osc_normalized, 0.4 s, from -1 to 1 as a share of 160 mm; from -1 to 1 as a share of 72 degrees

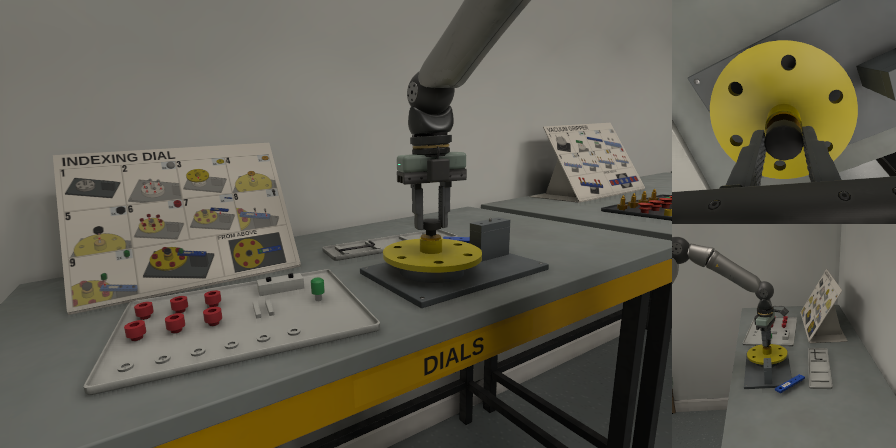R 147 -510 107, 0 0 -100, -94 34 0, 34. Camera 587 10 260, -42 -88 -22, -89 44 -6

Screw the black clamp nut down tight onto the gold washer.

[0.002, 0.000, -0.002, 0.000, 0.000, -0.634, 0.56]
